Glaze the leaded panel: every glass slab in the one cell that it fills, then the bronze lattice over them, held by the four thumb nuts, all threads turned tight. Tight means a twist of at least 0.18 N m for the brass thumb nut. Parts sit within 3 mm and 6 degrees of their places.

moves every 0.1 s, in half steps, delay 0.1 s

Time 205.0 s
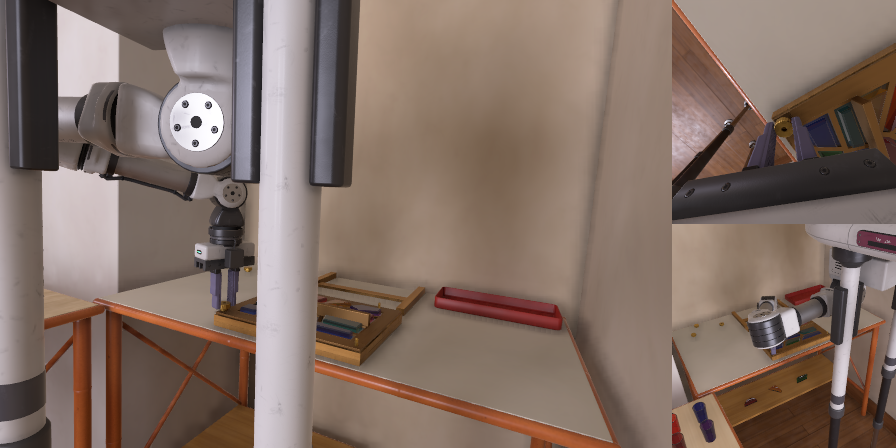C505 R448567433501600499578500563023e377484381

R500500500500616500500e503476507
R500500498500616500500
R499500498500616500500
R498500500500616500500
R498500500500616500500
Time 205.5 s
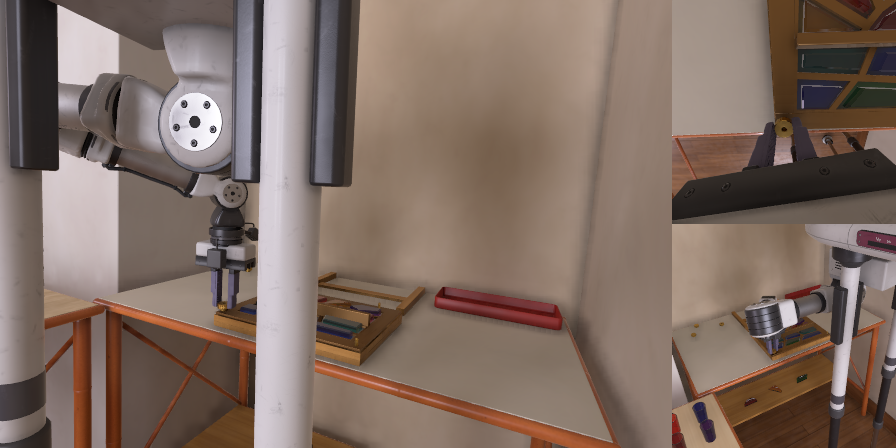C505 R448567433500600500593500463023e378477383

R498500500500616500500e505480505
R498500500500616500500
R498500500500616500500
R498500500500616500500
R498500500500616500500
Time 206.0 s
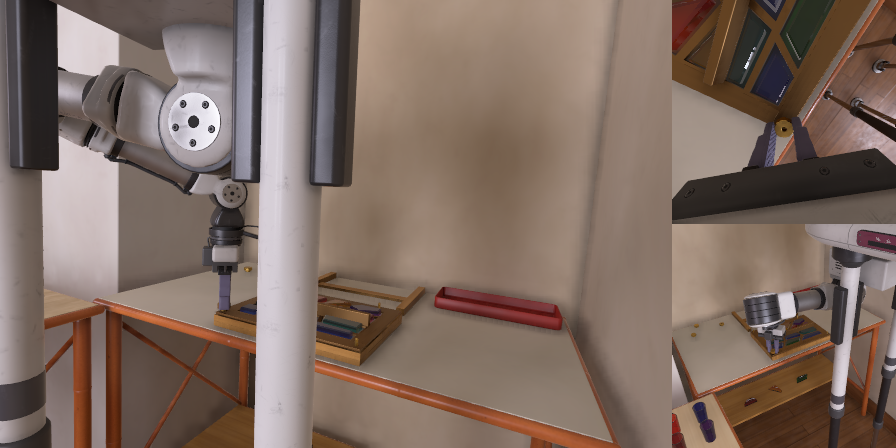C505 R448567433501600500514500401023e379471385

R498500501500616500500e505484505
R498500501500616500500
R498500501500616500500
R498500501500616500500
R498500501500616500500
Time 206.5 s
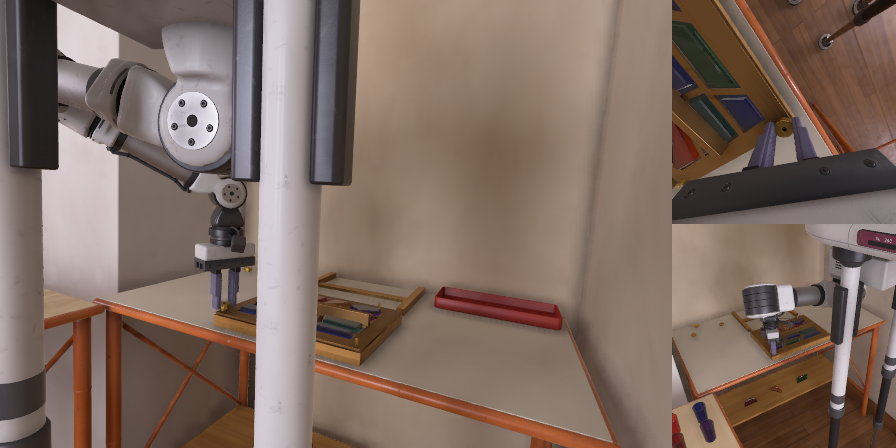C505 R448567433501600499421500439023e381466387

R498500501502616500500
R500500502502616500500e507488506
R500500502500616500500
R500500502500610500500
R500500502500570500500
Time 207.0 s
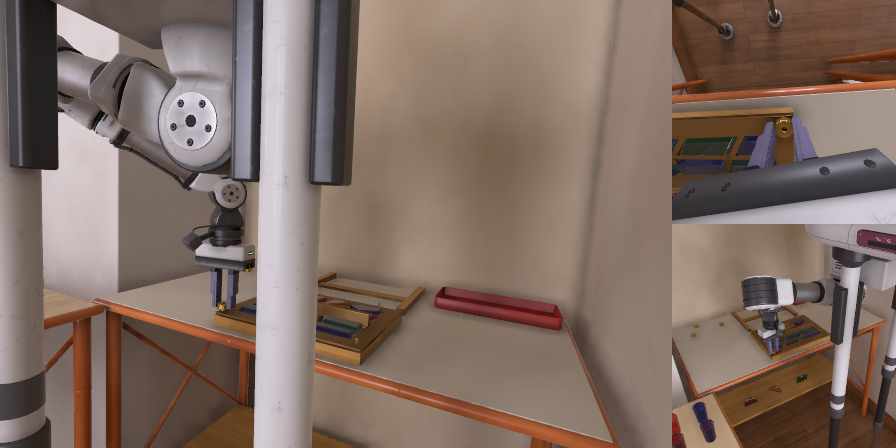C505 R448567433501600499408501538023e383461389

R500500502500528500500
hold
hold
R500500502500498500511
hold
hold
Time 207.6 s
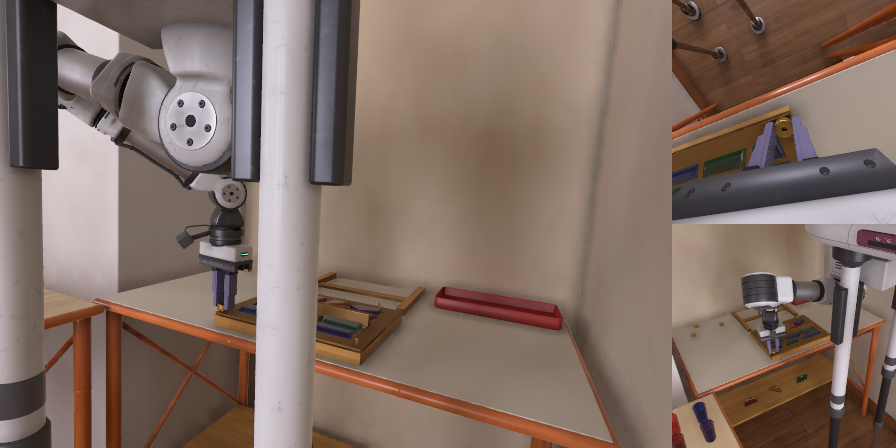C505 R448567433500600499418501558023e384460390

hold
R502500500500492500500
R502500500500452500500
R500500500500410500500
R498502500500388500500e490520489
